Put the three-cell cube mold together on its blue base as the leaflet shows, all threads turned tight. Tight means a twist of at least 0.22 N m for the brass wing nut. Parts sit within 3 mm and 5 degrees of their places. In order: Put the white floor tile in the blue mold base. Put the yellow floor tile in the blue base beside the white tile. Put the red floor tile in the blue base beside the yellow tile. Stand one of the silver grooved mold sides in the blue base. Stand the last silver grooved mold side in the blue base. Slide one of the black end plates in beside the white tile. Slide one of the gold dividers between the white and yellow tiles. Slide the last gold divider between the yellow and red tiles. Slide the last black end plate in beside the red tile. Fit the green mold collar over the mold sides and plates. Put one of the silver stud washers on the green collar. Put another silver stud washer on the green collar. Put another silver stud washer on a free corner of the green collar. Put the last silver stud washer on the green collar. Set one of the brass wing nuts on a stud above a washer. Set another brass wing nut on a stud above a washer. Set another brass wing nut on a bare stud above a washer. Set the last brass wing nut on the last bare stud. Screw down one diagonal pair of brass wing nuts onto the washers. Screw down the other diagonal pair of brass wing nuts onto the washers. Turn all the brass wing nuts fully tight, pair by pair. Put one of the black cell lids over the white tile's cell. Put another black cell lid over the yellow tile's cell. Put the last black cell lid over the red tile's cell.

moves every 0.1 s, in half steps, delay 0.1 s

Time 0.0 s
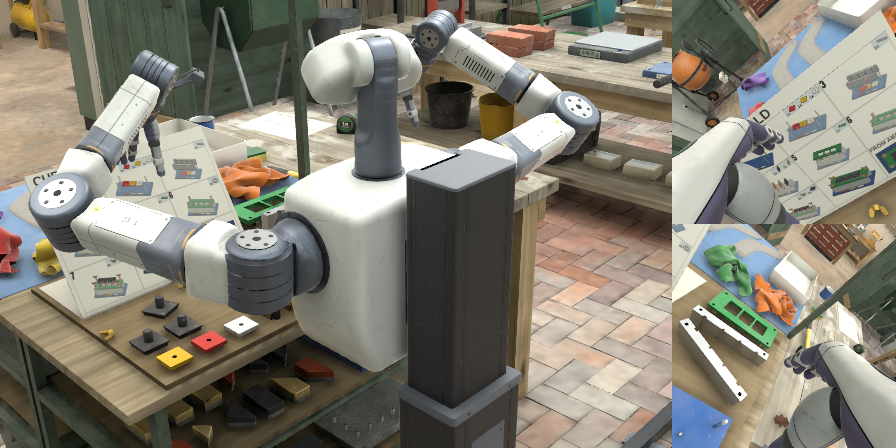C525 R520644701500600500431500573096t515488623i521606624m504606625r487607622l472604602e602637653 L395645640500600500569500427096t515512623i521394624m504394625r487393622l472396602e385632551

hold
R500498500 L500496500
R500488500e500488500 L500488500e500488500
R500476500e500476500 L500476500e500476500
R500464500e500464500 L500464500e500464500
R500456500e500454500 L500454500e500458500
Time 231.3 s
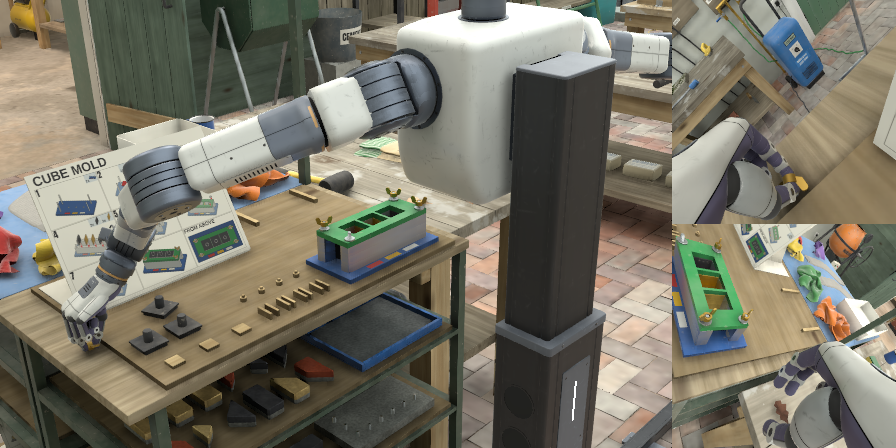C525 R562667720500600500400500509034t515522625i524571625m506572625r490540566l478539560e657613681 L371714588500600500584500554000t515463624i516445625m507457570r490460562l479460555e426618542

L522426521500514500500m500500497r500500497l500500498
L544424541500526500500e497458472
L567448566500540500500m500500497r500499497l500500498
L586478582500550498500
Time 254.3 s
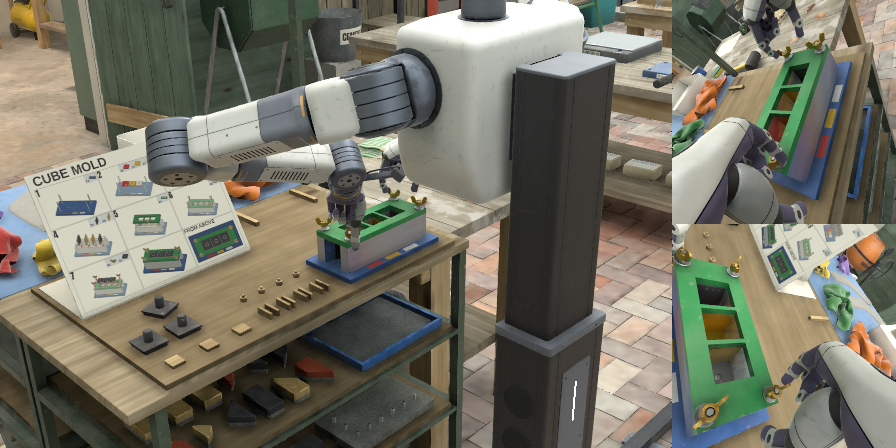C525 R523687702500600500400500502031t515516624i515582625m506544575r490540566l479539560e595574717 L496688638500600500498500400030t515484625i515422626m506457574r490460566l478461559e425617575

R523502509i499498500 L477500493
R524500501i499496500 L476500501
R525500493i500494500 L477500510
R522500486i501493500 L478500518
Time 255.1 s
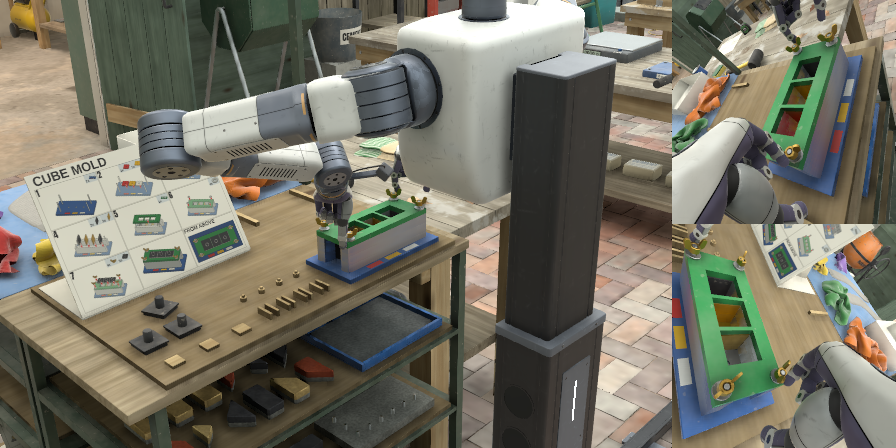C525 R530687700500600501400500503030t515516624i513579626m506543574r490540566l479539560e603575716 L490688641500600500498500400026t515484625i516429625m506457574r490460566l478461559e423613571

R487502472 L510502523i498490500
R480502480 L518502518i499490500
R477502487i501502501 L525500511
R474500495i501504501 L526500503
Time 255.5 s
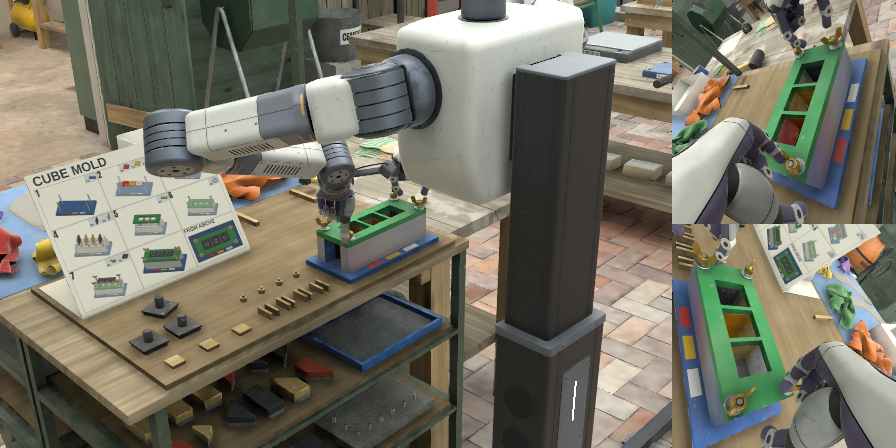C525 R527687696500600500400500502025t515516624i516569624m506543574r490540566l479539560e600575716 L492688645500600500499500400030t515484625i513420625m506457574r490460566l478461559e424614576

R475500503i500507501e466490502 L525500495i501499500
R477500511i500508501 L522500486
R482500518i499509501 L516500482i502503501
R489500523i499509501 L511502477i502504501
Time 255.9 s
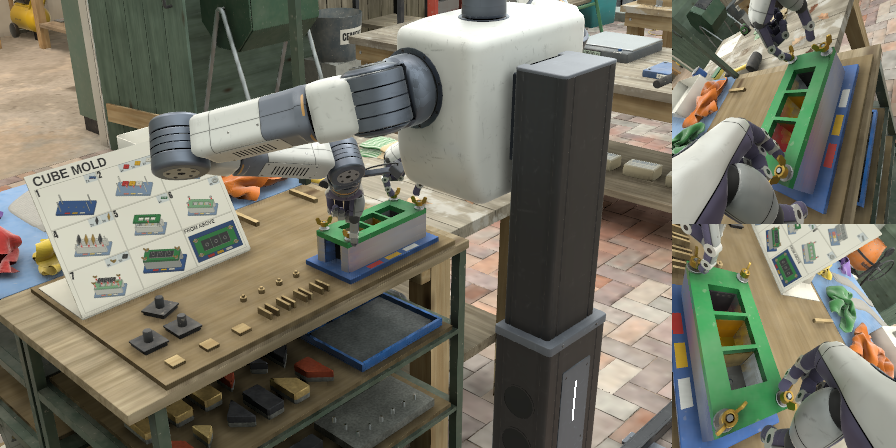C525 R523687697500600500400500502027t515516624i517573625m506544575r490540566l479539560e594574717 L496688643500600500499500400032t515484625i513417625m506457574r490460566l478461559e426616578

R497500526i498507500 L505502476i502506500
R505500525i498506500 L497502475i502508500
R511500523 L488502479i501509500
R516500518i498501500 L482502482i501509500
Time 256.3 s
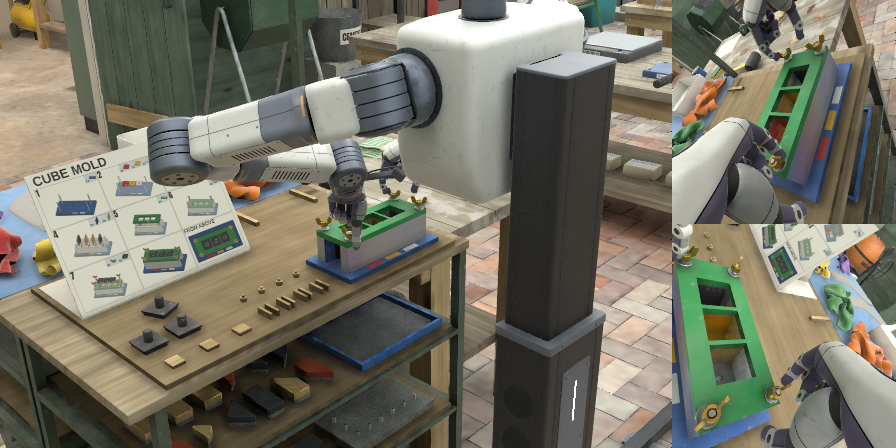C525 R523687702500600500400500502031t515516624i516581626m506544575r490540566l479539560e594574717 L497688639500600501498501400032t515484625i516418626m506457574r490460566l478461559e426618576

R521502512i499498500 L477502487i500509499e490482477
R524502505i499496500 L472500495e492480481
R525500497i499495499 L473500505
R521500490i500494499 L474500513i499501500
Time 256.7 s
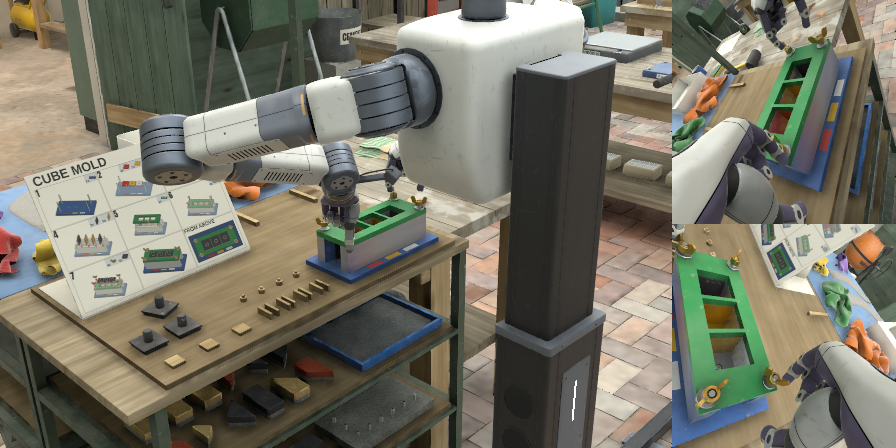C525 R527687703500600500400500502032t515516624i514583626m506544575r490540566l479539560e599574716 L493688637500600500498500400028t515484625i516426625m506457574r490460566l478461559e424615571

R518500484i500492499 L478500520i498499500
R513502477i501491500 L483500522i498497500
R507500473i502491500 L489500525i498496500
R499502470i502491500 L497500528i498494501
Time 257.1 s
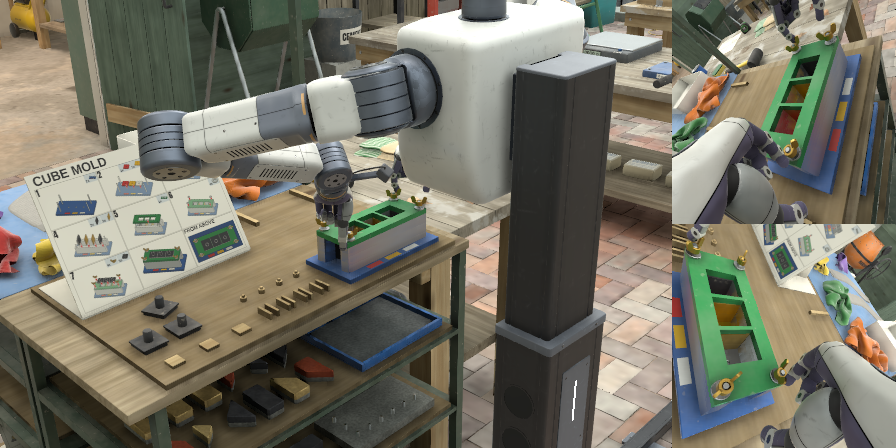C525 R530687701500600501400500503031t515516624i513580625m506544575r490540566l479539560e602574716 L490688640500600500498500400026t515484625i516429625m506457574r490460566l478461559e423613570

R491502473 L503502527i498492501
R485502474i502495500 L511502523i498489501
R480502482 L518502520i498485501
R475502493i502502500 L527502515i498481502
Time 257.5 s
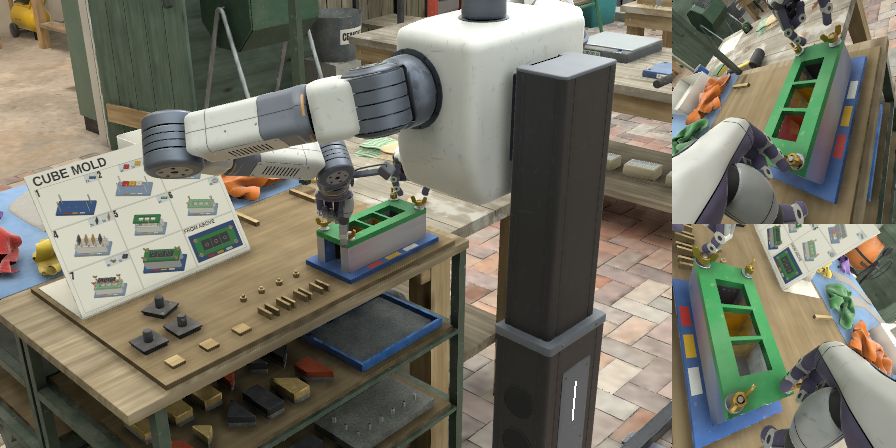C525 R528687696500600500400500502026t515516624i515570625m506543574r490540566l479539560e600575716 L491688643499600500499500400023t515484625i515435624m506457574r490460566l478461559e424614574

R475502505i501505501 L533504510i499479502
R480502514i500507501e468492500 L534506498i500484500e508510521
R484502518i499508501 L523502489
R486502521i499507500 L512500479i501500500
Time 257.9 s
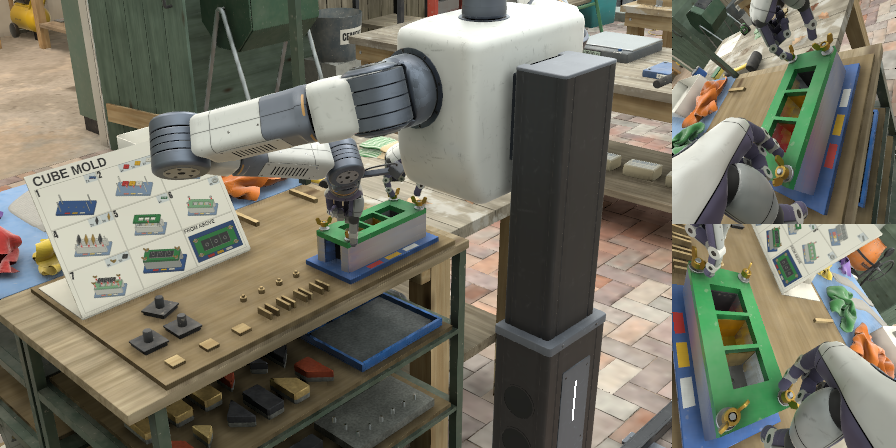C525 R524687697500600500400500502027t515516624i517573625m506544575r490540566l479539560e595574717 L497688644500600500498500400034t515484625i514413625m506457574r490460566l478461559e426616579

R489502523i498507500 L503500476i501508501
R497500526 L496500477i501510501
R505500525i498504500 L496500481i501508500
hold
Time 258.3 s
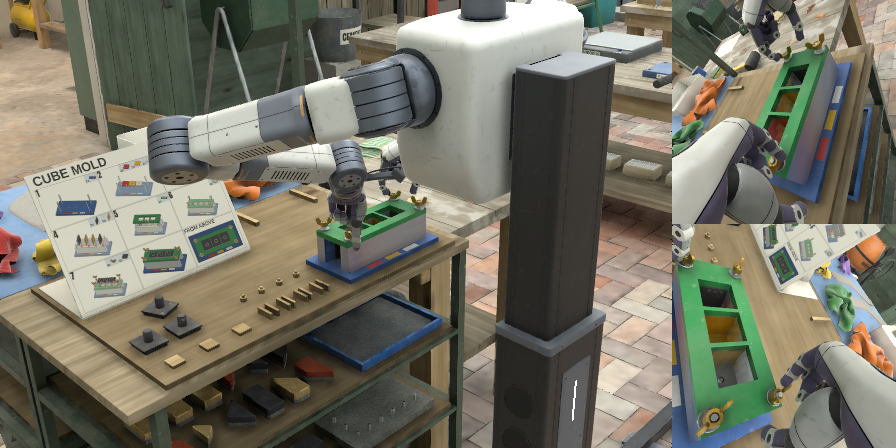C525 R522688701500600500400500502030t515516624i516579625m506544575r490540566l479539560e593574717 L497688639500600500498500400031t515484625i515420626m506457574r490460566l478461559e426617577

Ri498501500
Ri499499500
Ri499498500
Ri499497500
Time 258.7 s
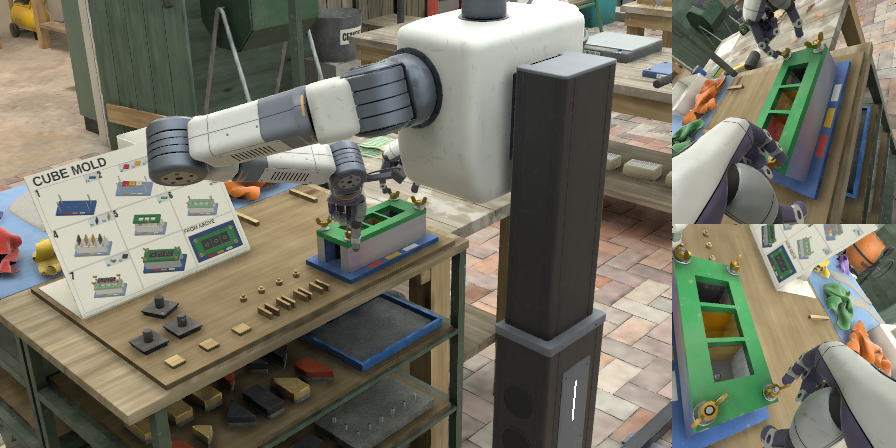C525 R523688702500600500400500502031t515516624i515581625m506544575r490540566l479539560e594574717 L497688638500600500498500400030t515484625i515422626m506457574r490460566l478461559e425617575

Ri499496500
hold
Ri500496500 L502500500
hold
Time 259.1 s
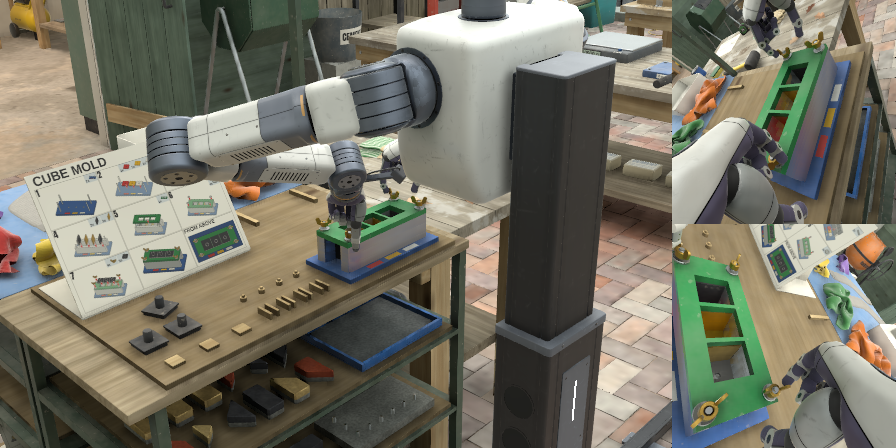C525 R523688702500600500400500502031t515516624i514580626m506544575r490540566l479539560e594574717 L497688638500600500498500400030t515484625i515422626m506457574r490460566l478461559e425617575

Ri501496500
Ri501496500
Ri501495500
hold
R508500505i500495499 L494500497
R515500510 L487500491
R523502511 L481500492
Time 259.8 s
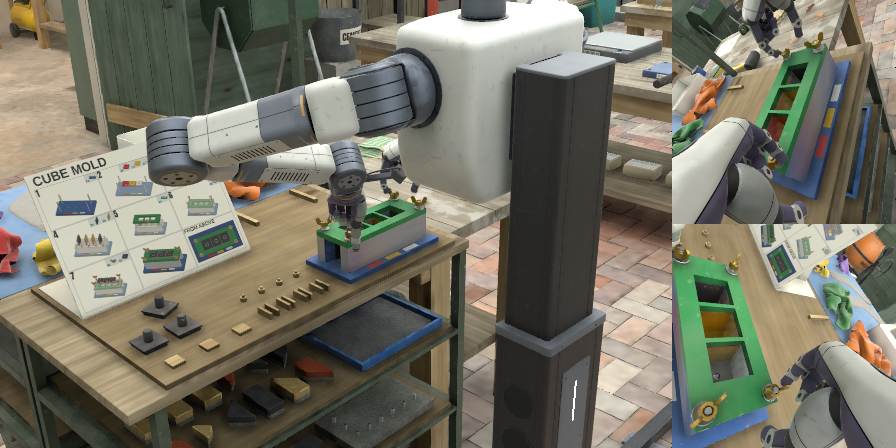C525 R523688702500600500400500502030t515516624i515578626m506544575r490540566l479539560e595574717 L496688638500600500498500400030t515484625i515422626m506457574r490460566l478461559e425617575

R526500505 L478500496
R527500497 L477500504
R523500490i500495500 L477500510
R518502482i500494500 L478500518i498501500
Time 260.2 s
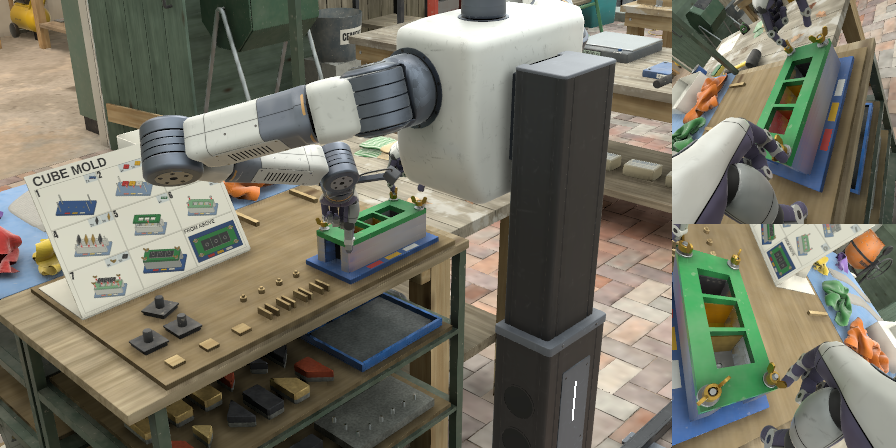C525 R527688703500600500400500502030t515516624i515578625m506544575r490540566l479539560e600574716 L493688637500600500498500400030t515484625i516422626m506457574r490460566l478461559e424615570

R513500477 L481502522e498486514
R505500474 L487502527i497496500e500490520
R499500474 L495502528i497493500
R491502475i502497500 L505502527i497490500
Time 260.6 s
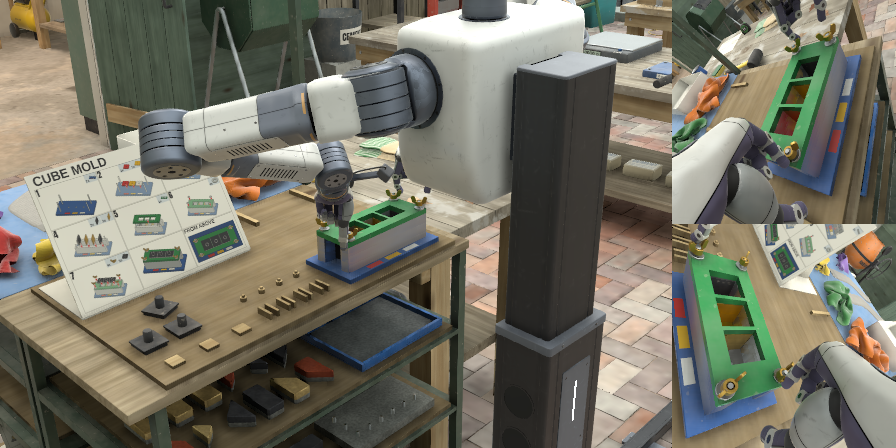C525 R530688700500600500400500502029t515516624i514576625m506543574r490540566l479539560e602574716 L490688640500600500498500400026t515484625i516430625m506457574r490460566l478461559e424613572

R485502476 L511502523i498488501
R478502483i502501500 L520502518i499487501
R475500491i501503500 L525502511i500491500
R474500499i500505500e466492502 L526500501i501496500
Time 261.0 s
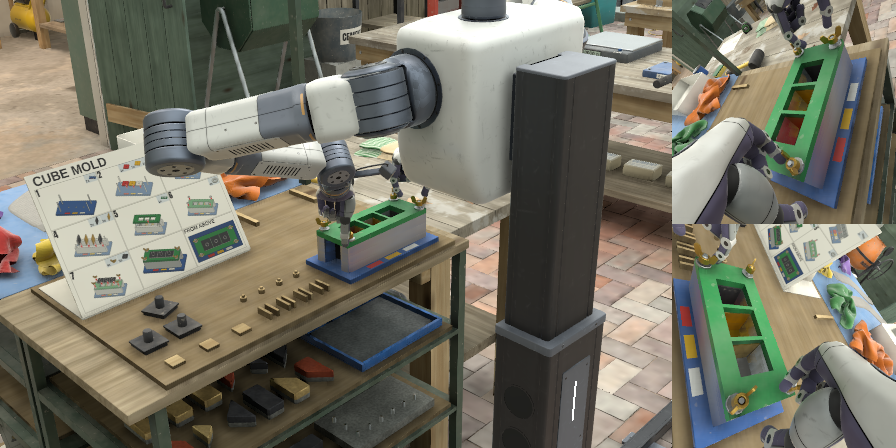C525 R528688696500600500400500502026t515516624i516571625m506543574r490540566l479539560e598575717 L492688644500600500499500400030t515484625i513420625m506457574r490460566l478461559e425614576

R475500507i500507500e466492500 L525500493
R480500516i499508501 L517500492i501503500
R484500520i499509501 L507500495i501505500
R490500517 L500484500i501505500
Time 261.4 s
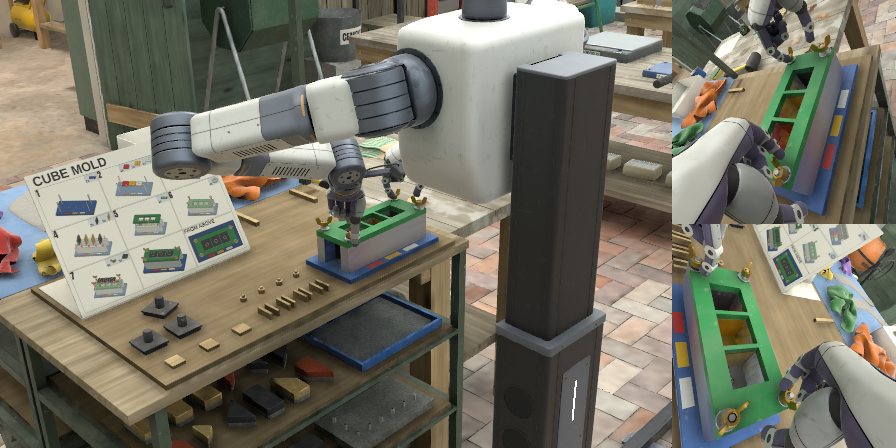C525 R523688697500600500400500502027t515516624i516573625m506544575r490540566l479539560e592574717 L497689644500600500498500400033t515484625i514416625m506457574r490460566l478461559e426617579

Ri499506500 L498466502i501504500
R500484504i498504500 L490462517i500503500e493466507
R500466502 L482472532e494460515
R490462503i498501500 L483486530e497474512
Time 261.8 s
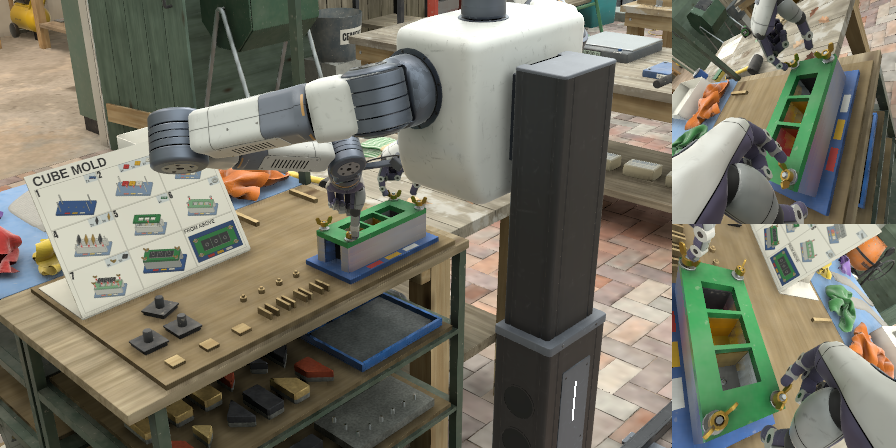C525 R522687699500600500400500502031t515516624i516580626m506544575r490540566l479539560e592573716 L496683645500600500498500400030t515484625i515422625m506457574r490460566l478461559e425613580

R477476504i500498500 L490496515
R479490504i501496500
hold
R498500500
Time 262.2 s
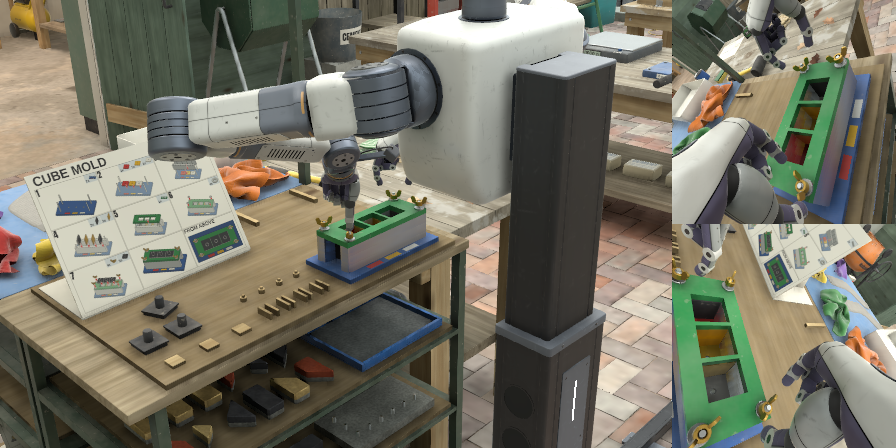C525 R519682700500600500400500502030t515516624i515580626m506544575r490540566l479539560e590567715 L494682649500600500498500400030t515484625i515423625m506457574r490460566l478461559e425610581

hold
hold
hold
hold
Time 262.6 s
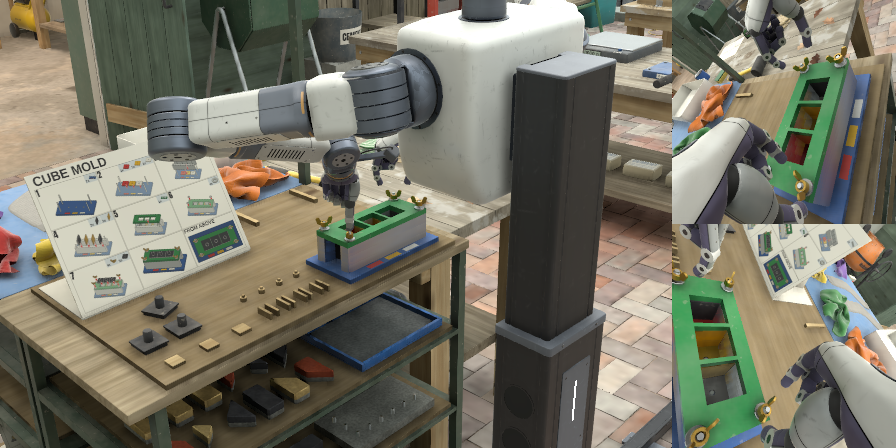C525 R519682700500600500400500502030t515516624i515578626m506544575r490540566l479539560e589567715 L494682649500600500498500400030t515484625i515423625m506457574r490460566l478461559e425610581

hold
L500500498
hold
hold
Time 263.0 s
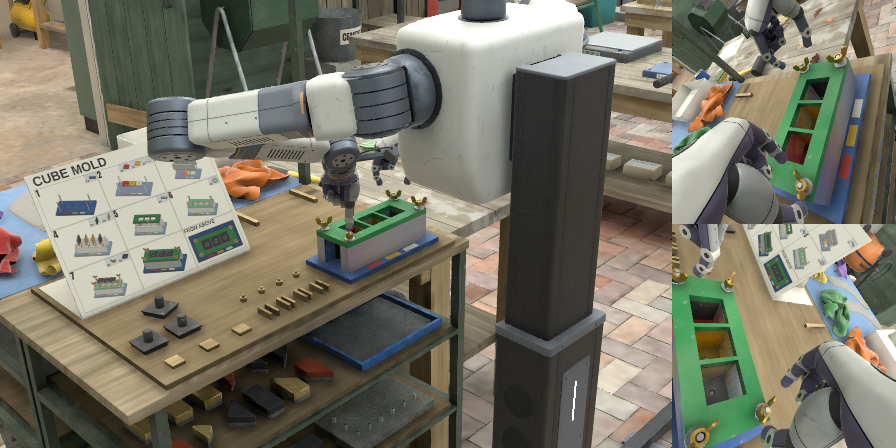C525 R519682700500600500400500502030t515516624i515578626m506544575r490540566l479539560e589567715 L494682648500600500498500400030t515484625i515423625m506457574r490460566l478461559e425610581

hold
L491504489
L484508480
L482516478498502500500
L486524482
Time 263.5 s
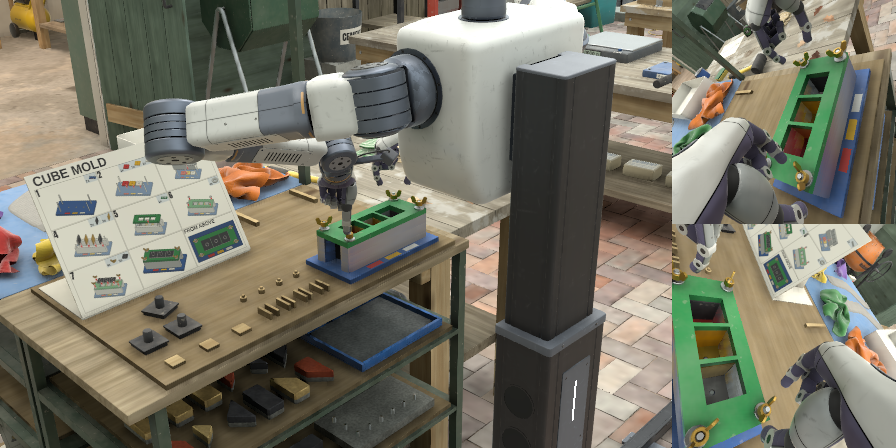C525 R519682700500600500400500502030t515516624i515578626m506544575r490540566l479539560e589567715 L492683646499600500498500400030t515484625i515423625m506457574r490460566l478461559e424610578

L491528489
L498528496
L509518505
L517506508
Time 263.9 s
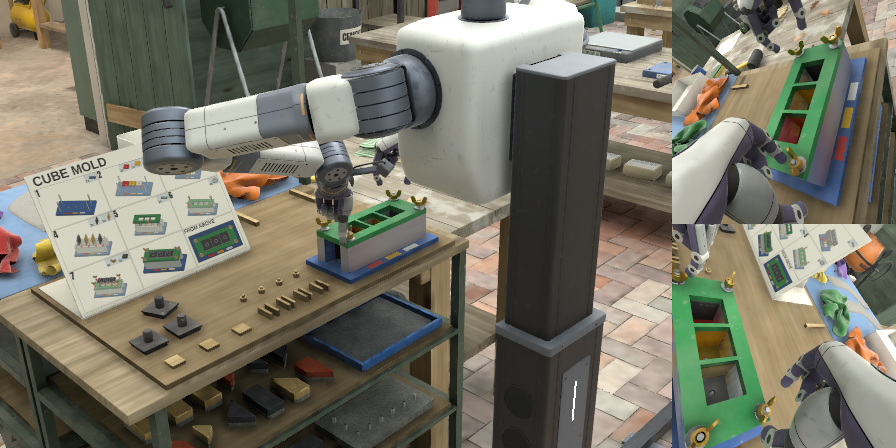C525 R519682700500600500400500502030t515516624i515578626m506544575r490540566l479539560e589567715 L491688644500600499497499400030t515484625i515423625m506457574r490460566l478461559e424613575

L524500505
L524500499
L523500490i501500500e505506513
L522500484500500498500
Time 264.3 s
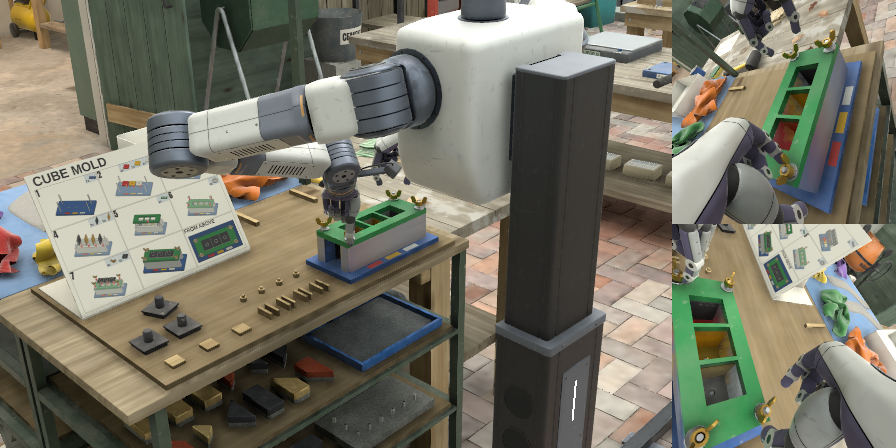C525 R519682700500600500400500502030t515516624i515578626m506544575r490540566l479539560e589567715 L494689645499600500498500400030t515484625i514422625m506457574r490460566l478461559e425616578

L516500480
L513500475
L503500474i502504500
L495500473i502506500
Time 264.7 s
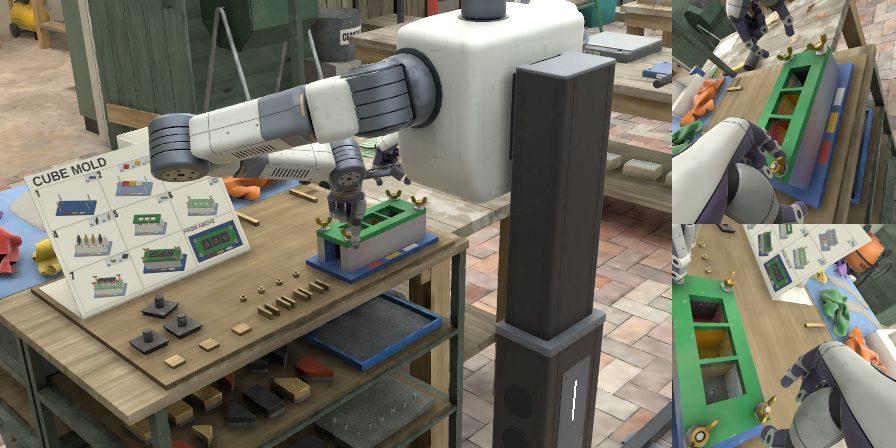C525 R519682700500600500400500502030t515516624i515578626m506544575r490540566l479539560e589567715 L497688641500600500498500400031t515484625i515419625m506457574r490460566l478461559e426617578

L487500476i501507500
L482500482i500508500
L477500489
L474502495i499506500
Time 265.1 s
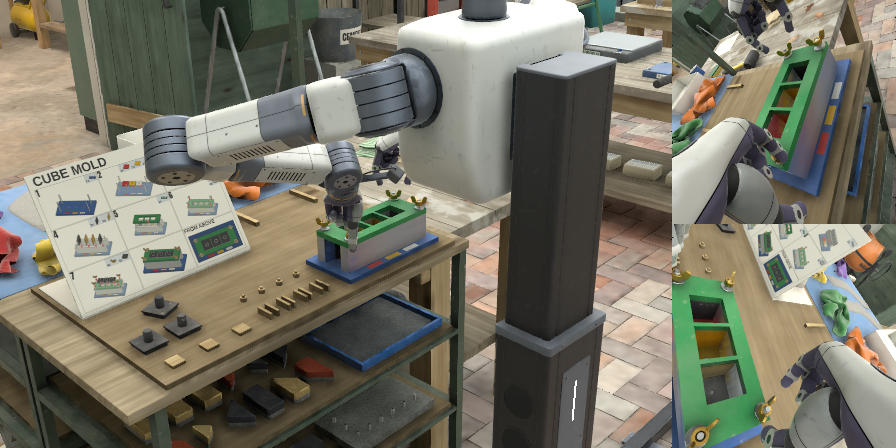C525 R519682700500600500400500502030t515516624i515578626m506544575r490540566l479539560e589567715 L495688638500600500498500400029t515484625i516423626m506457574r490460566l478461559e425616573

L473502505i499504499
L475500511e494482495
L478500518i498499499e497484506
L483502522i498497500
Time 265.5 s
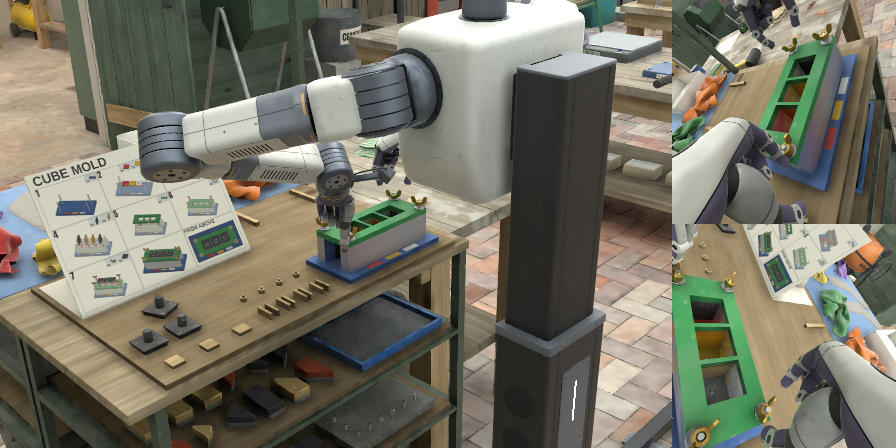C525 R519681700500600500400500502030t515516624i515578626m506544575r490540566l479539560e589567715 L491688638501600500497500400026t515484625i516429625m506457574r490460566l478461559e423614570

L493502527i498495501
L499502528i498493501
L507502525i498491501
L514502522i498489501
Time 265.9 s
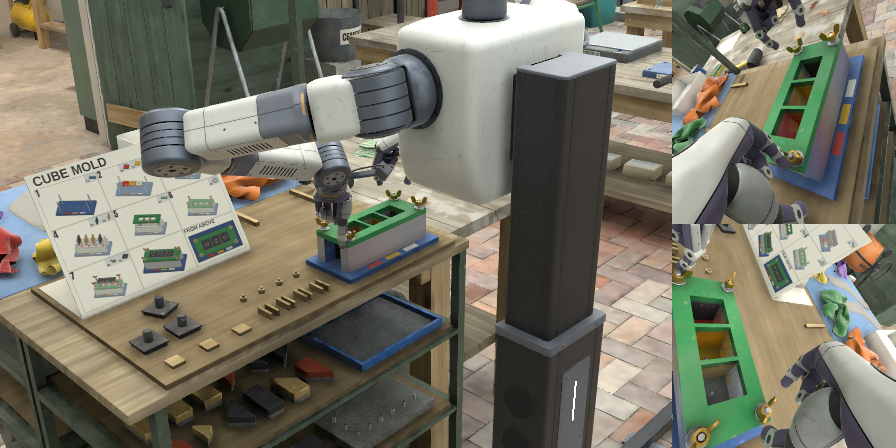C525 R519681699500600500400500502030t515516624i515578626m506544575r490540566l479539560e589567715 L490688643500600500498500400026t515484625i515430625m506457574r490460566l478461559e424613573

L523502513i499490500
L525500507
L527498497
L523498492i501499500
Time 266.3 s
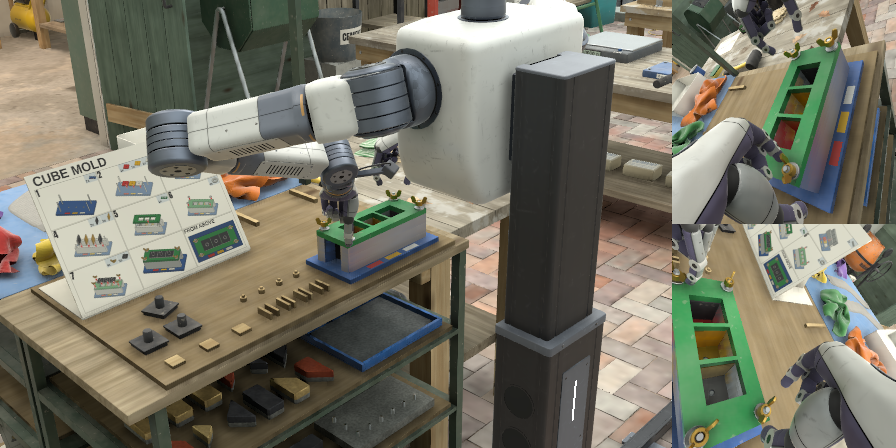C525 R519682700500600500400500502030t515516624i515578626m506544575r490540566l479539560e589567715 L494689645500600500498500400031t515484625i513418625m506457574r490460566l478461559e425615577

L515500492i502502500
L507498495i502504501
L502480498i502505501e497482506
L500462502i502506500
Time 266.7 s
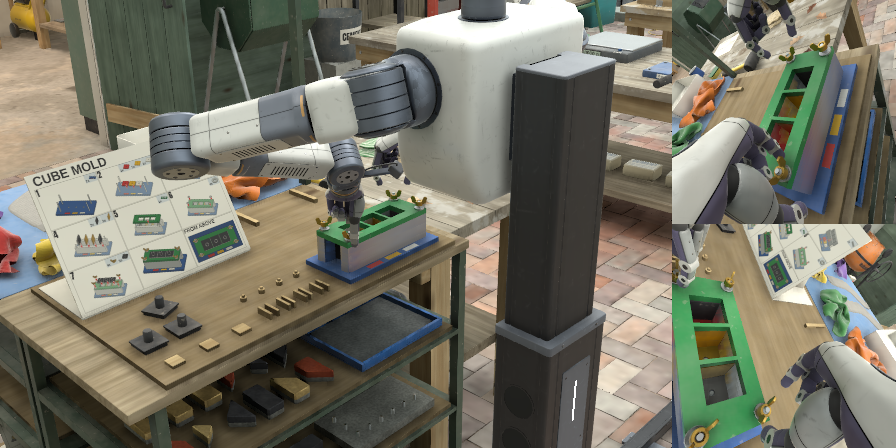C525 R519682700500600500400500502030t515516624i515578626m506544575r490540566l479539560e589567715 L496688644500600500498500400033t515484625i514417626m506457574r490460566l478461559e426617579

L490462517i502507500
L480476532
L481488530i499501500
hold
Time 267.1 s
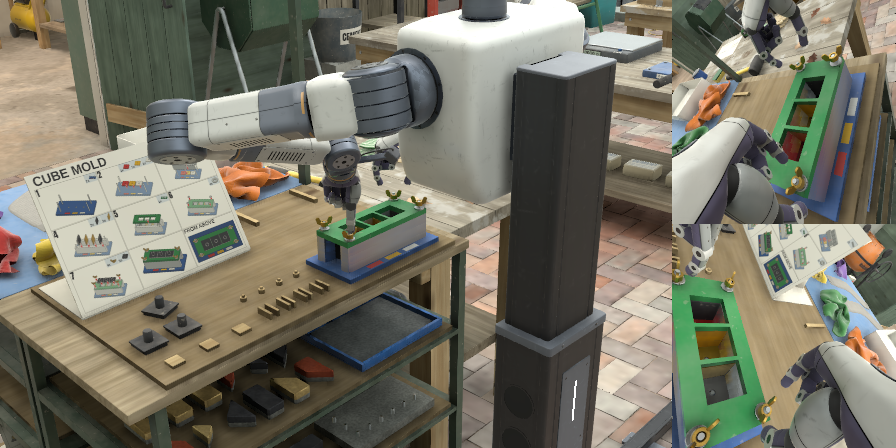C525 R519681700500600500400500502030t515516624i515578626m506544575r490540566l479539560e589567715 L494682648500600500498500400029t515484625i516424626m506457574r490460566l478461559e425611580

hold
hold
hold
R502476500t500511500i500488500
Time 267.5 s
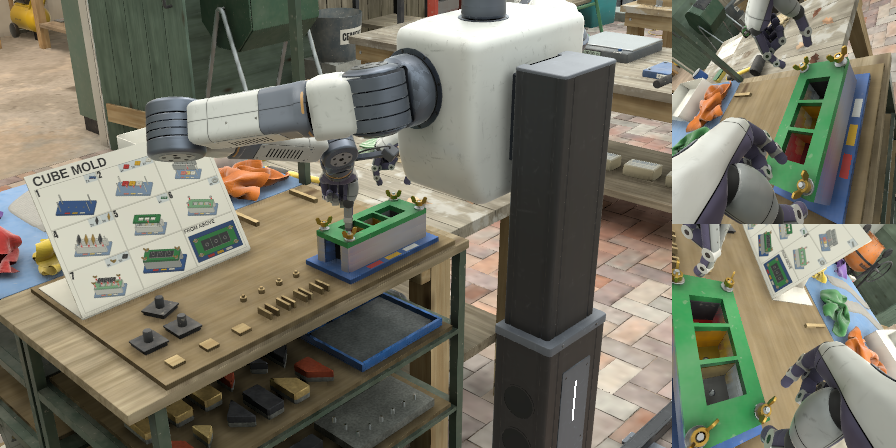C525 R519682700500600500400500502030t515516624i515578626m506544575r490540566l479539560e589567715 L493682649500600500498500400029t515484625i515423626m506457574r490460566l478461559e425610581

R509450507
R539436526500496500500t500511500i500492500
R577436549500492500500t500507499i501492498m500500499r500500499l500500499
R604444564500490500500t500502500i500498500m500500499r499500500l500501500
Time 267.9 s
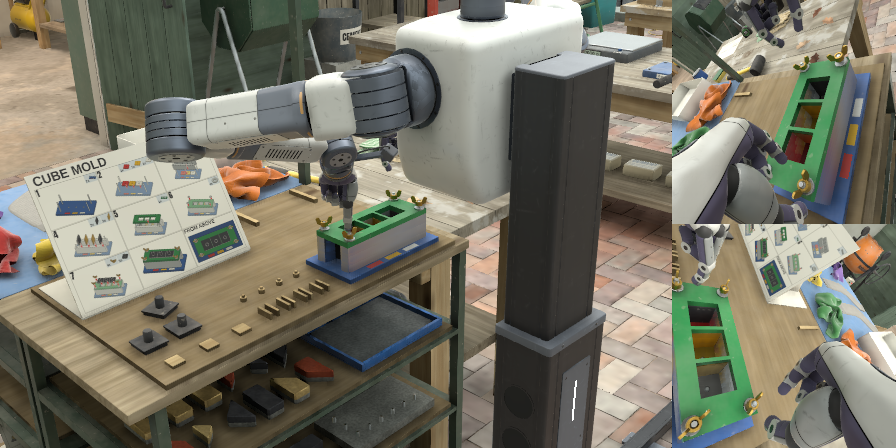C525 R523672703500600500400500500013t515527624i515567626m506543575r490540566l479539560e594560712 L493682649500600500498500400029t515484625i515423626m506457574r490460566l478461559e425610581

R607454566500490500500t500506498i501491498r500500499l500500499
R590466556500492498500t501515495i502483495m500500497r500500497l500500498
R562476539500494498500t500503499i500497499m500500501r501500500l500499500
R532488522500496498500t500494502i499508502r500500501l500500501
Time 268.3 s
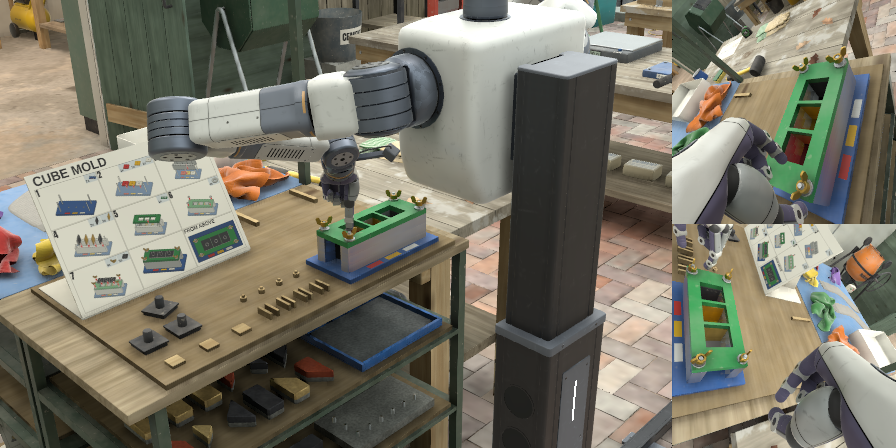C525 R543663715499600500400499494000t516538621i517553622m506543572r490540564l479539558e617554704 L494682649500600500498500400029t515484625i515423626m506457574r490460566l478461559e425610581

hold
Ri499507502
Rr500500501
hold
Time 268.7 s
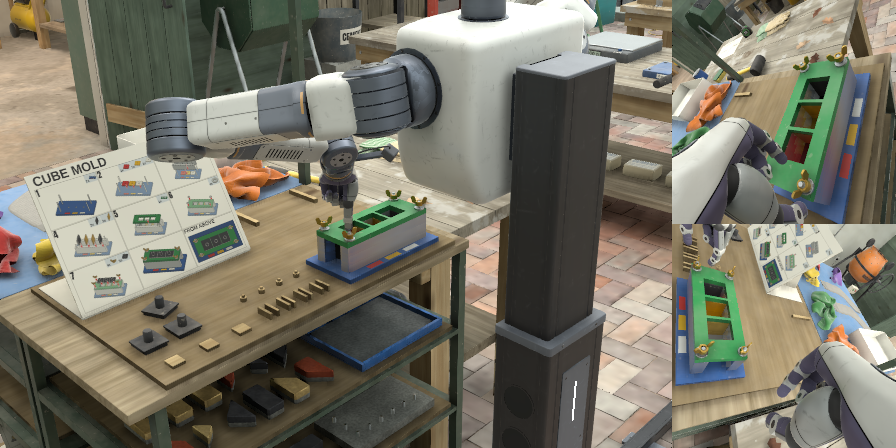C525 R545662716500600500400500493009t515529624i516564625m506544575r490540566l479539559e621554702 L493682649500600500498500400029t515484625i515423626m506457574r490460566l478461559e425610580

hold
R500500500
R502500500
hold
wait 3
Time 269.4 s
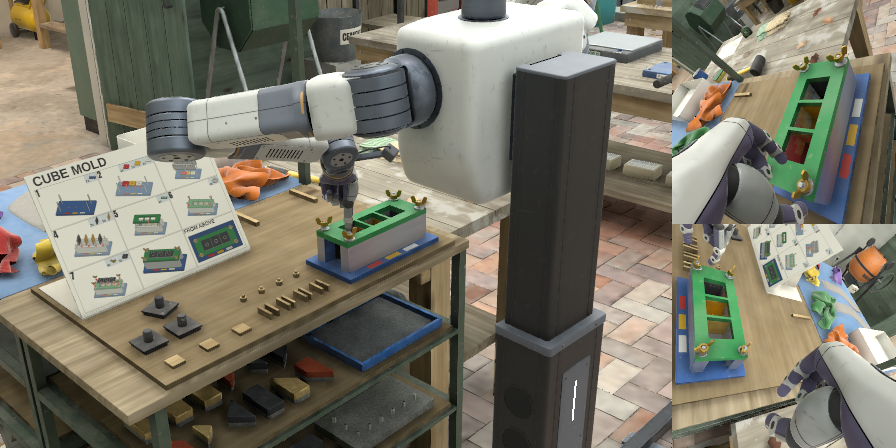C525 R546662717500600500400500493010t515529624i515565626m506544575r490540566l479539560e621554702 L493682649500600500498500400029t515484625i515423626m506457574r490460566l478461559e425610581

R500498504500502500500
R501498512504508504500
R502496520505514507500
R505496529509520509500
R510494537511524511500
